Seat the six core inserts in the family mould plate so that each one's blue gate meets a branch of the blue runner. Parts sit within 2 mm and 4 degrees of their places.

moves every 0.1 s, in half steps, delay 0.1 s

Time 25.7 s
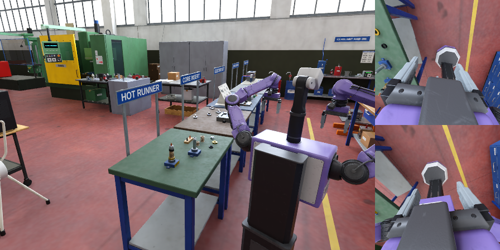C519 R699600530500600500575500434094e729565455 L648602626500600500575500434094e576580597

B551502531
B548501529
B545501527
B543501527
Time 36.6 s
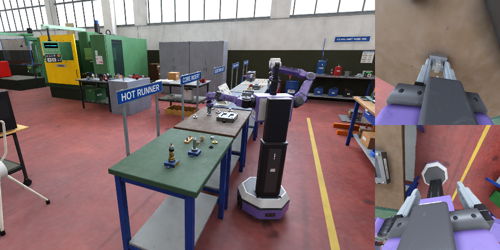C519 R732600843500600500600500501094e804566806 L568683898500600500527500404033e586613818

L500500500500500500467
hold
hold
hold
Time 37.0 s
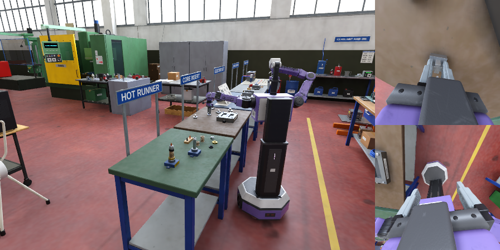C519 R732600843500600500600500501094e804566806 L568683898500600500527500404025e586613818

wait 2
L504460498500504500500
L511422493500512500500
L538388482502538500500
L567376465500566500500
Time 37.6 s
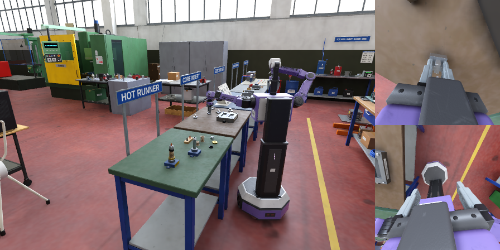C519 R731600843500600500600500501094e804566806 L569677898500600500523500403025e585612817

L596394452500594500500
L613424443500612500500
L623456438500624500500
L626478435500630500500
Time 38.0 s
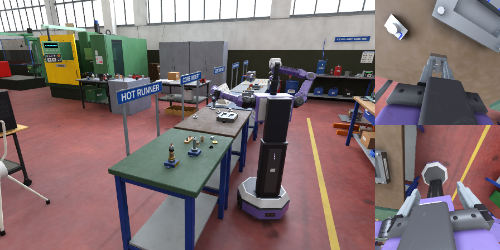C519 R732600843500600500600500501094e804566806 L583662891500600500475500403025e581605808

L628488435500632500500
L630494435500632498500
L632496435498632498500
L630496435498630498500
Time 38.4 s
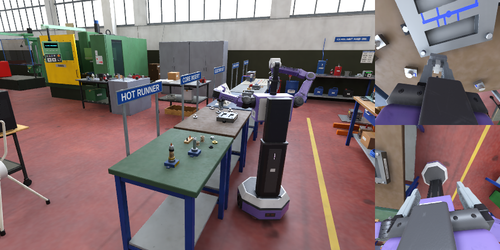C519 R731600843500600500600500501094e804566806 L603661882500600501418500443025e578604802

L626496435500628500500
L621498438500622500500
L603504446500606500500e505496510
L584512456500586498500
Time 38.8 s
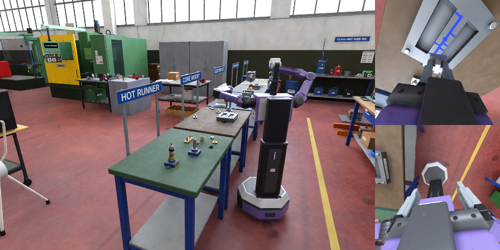C519 R732600843500600500600500501094e804566806 L623661872499600500400499507025e578602801

L559528470500560498500
L536540482500538498500
L519540490
L508530495
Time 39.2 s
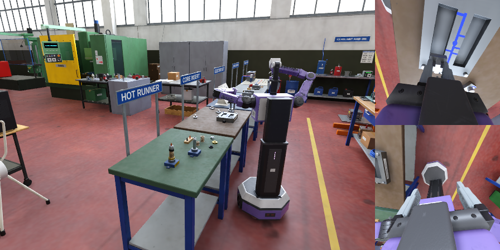C519 R732600843500600500600500501094e804565806 L632666868500600500408500539025e579603803

L504516496
L502506498
hold
hold
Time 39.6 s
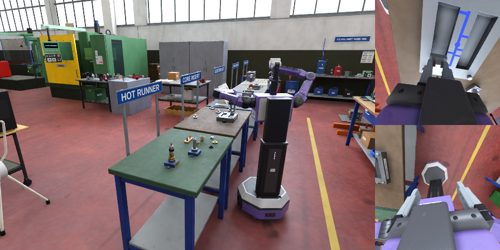C519 R732600843500600500600500501094e804565806 L632669867500600500409500541025e579604803

hold
L500500500
L498502500
L498504500
L500506500
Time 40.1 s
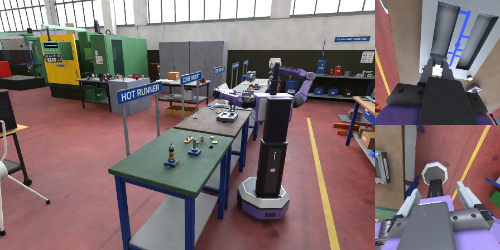C519 R732600843500600500600500501094e804565806 L632669867500600500409500541025e579604803

L500510500
L500514500
L500518502
L502520502
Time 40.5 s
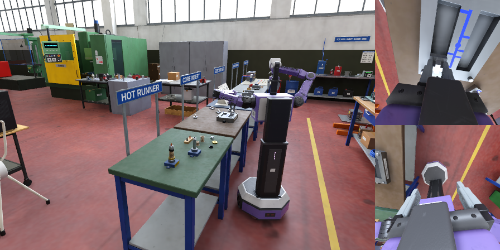C519 R732600843500600500600500501094e804565806 L632671868500600500409500541025e579605803

L502520502
L502518502
L500514502
L500510502
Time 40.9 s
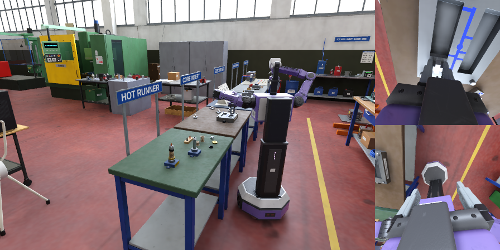C519 R731600843500600500600500501094e804565806 L632675868500600500409500541025e579605804

hold
hold
hold
L502502500500500500524
hold
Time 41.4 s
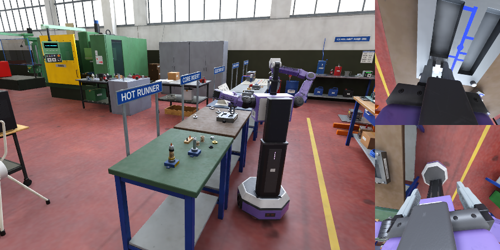C519 R732600843500600500600500501094e804565806 L632676868500600500409500541025e579605805

hold
hold
hold
hold
L494474501
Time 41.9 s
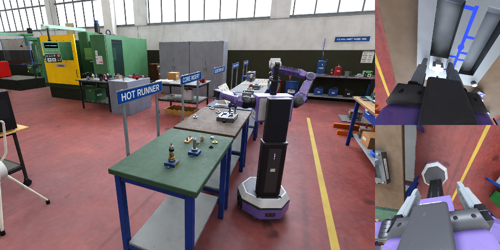C519 R732600843500600500600500501094e804565806 L632676868500600500409500541049e579606805

L482452502500498500500
L444444503500494500500
L402452502500490500500
L360470504500486500500
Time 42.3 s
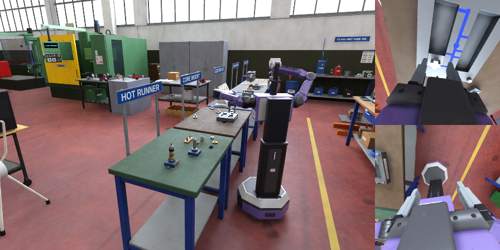C519 R732600843500600500600500501094e804565806 L630671868500600500408500540049e578605802

L334484504500484500500
L318496504500482500500
L314500504498482502500
L311502502498480502500
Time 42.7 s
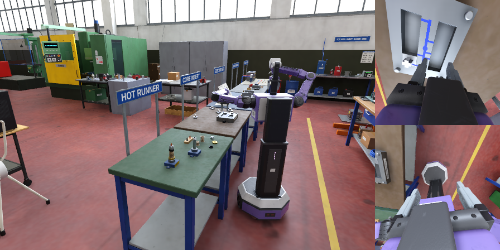C519 R731600843500600500600500501094e804565806 L606667869501600501405501532049e573610791

L309502503498480502500
L307502503500480502500
L305502503500480502500
L307502503500482502500
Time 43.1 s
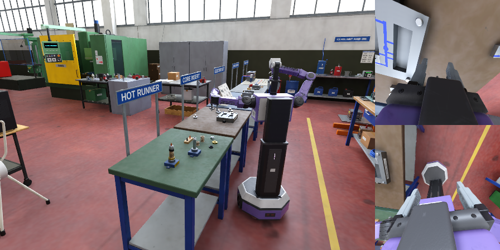C519 R732600843500600500600500501094e804565806 L577667869501600500403501522049e572615785

L309500503500482502500
L318504504498482502500
L330512505500482502500
L360524506500486504500
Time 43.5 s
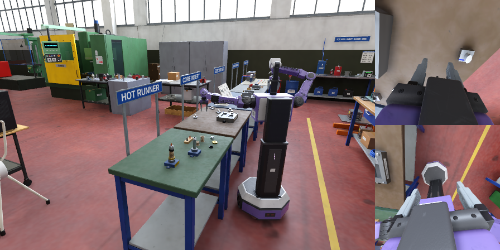C519 R732600843500600500600500501094e804565806 L547668869502600500401502512049e573612790

L392536505502490504500
L430536505
L460530504502496504500
hold
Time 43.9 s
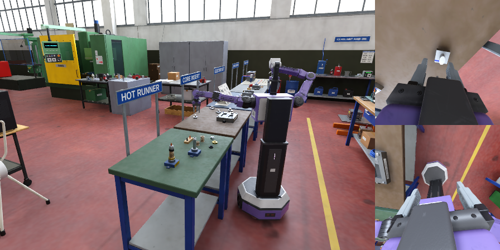C519 R732600843500600500600500501094e804565806 L528672869502600500400502506049e577610802

hold
hold
L500502500
hold
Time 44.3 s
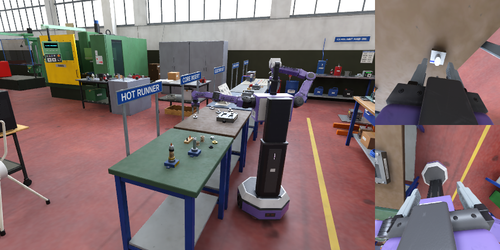C519 R732600843500600500600500501094e804565806 L526674870500600501400500505049e578612804

hold
L500516500
L498532502500500500483
L498544502
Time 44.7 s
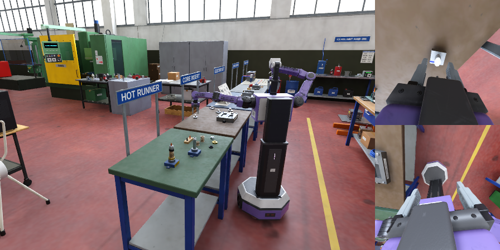C519 R732600843500600500600500501094e804565806 L526676870500600500400500505049e578612804

L498546502500500500485
L500536502
L500524500
L500512500
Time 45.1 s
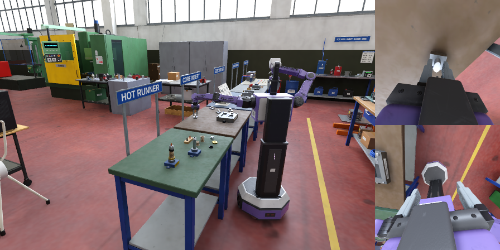C519 R731600843500600500600500501094e804565806 L525682870500600500400500505026e578614806

hold
L500502500
L500500500500500500474
hold
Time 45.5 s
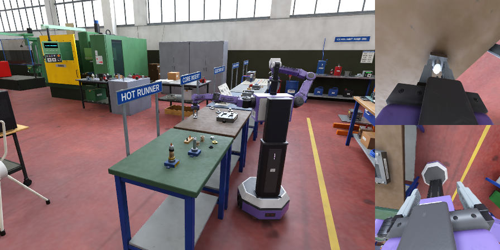C519 R732600843500600500600500501094e804565806 L525683870500600500400500505026e579615806

hold
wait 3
L506460497500496500500
L516422494500488500500
L549388487500460500500
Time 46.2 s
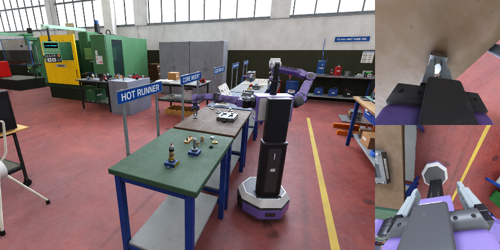C519 R731600843500600500600500501094e804565806 L525683870500600500400500504017e578615806

L588378475500430500500
L625396466500400500500
L649424459500382500500
L661456456500370500500
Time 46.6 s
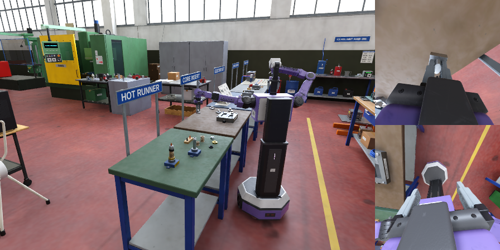C519 R732600843500600500600500501094e804565806 L536666867500600500403500474017e574610792

L667476458500364500500
L668488455500362500500
L670492453500360500500e498554454
L670492451500360500500e500542464
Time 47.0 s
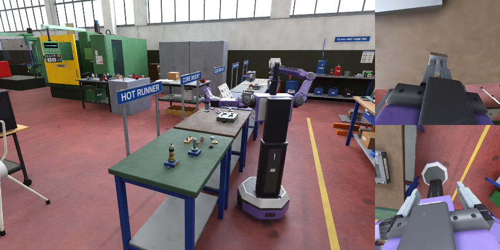C519 R731600843500600500600500501094e804565806 L561661861500600500444500417017e571621779

L670494449500360500500
L668496449500360498500
L668496451500362498500
L664498452500364498500
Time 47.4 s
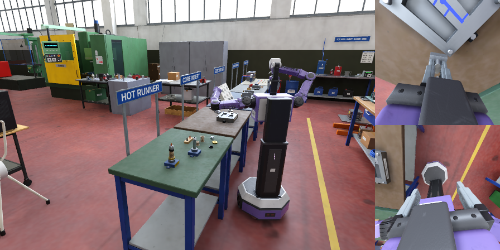C519 R732600843500600500600500501094e804566806 L587661854499600500515500401017e571628774

L656498453500370498500
L635506459500388498500e498470520
L609516465500408498500e498464518
L576534475500436498500
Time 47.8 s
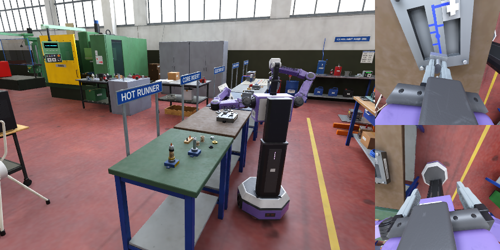C519 R732600843500600500600500501094e804566806 L611661847499600501576501434017e571627777

L549544483500460498500
L525542490
L512532495
hold
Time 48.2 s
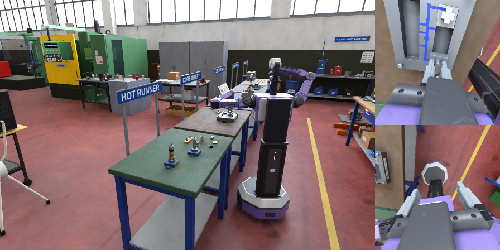C519 R732600843500600500600500501094e804565806 L621667845500600500591500458017e571624778

hold
L502500500
hold
hold
L502502500
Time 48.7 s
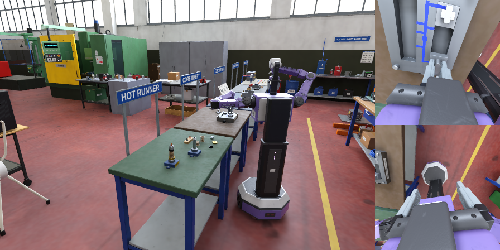C519 R732600843500600500600500501094e804566806 L622670844500600500591500459017e571624778

L502506500
L502512500
L502514500
L500518498
